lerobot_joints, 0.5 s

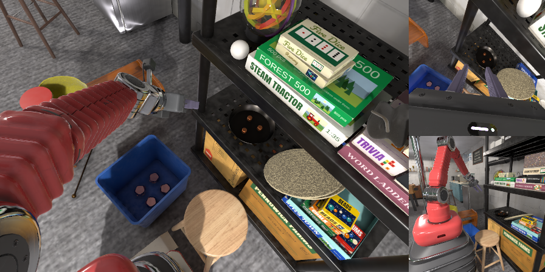R joints -46 21 109 -61 28 -121, 562 396 949, 67 10 -74, 48 -82 32, 48. Camera 289 22 1567, 34 35 -87, 78 -62 6
{"j1.pos": -45.7, "j2.pos": 21.0, "j3.pos": 108.7, "j4.pos": -61.5, "j5.pos": 27.7, "j6.pos": -120.6, "grip.pos": 37}

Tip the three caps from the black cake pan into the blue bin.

{"j1.pos": -42.9, "j2.pos": 38.7, "j3.pos": 97.7, "j4.pos": -80.6, "j5.pos": 27.1, "j6.pos": -107.0, "grip.pos": 22}
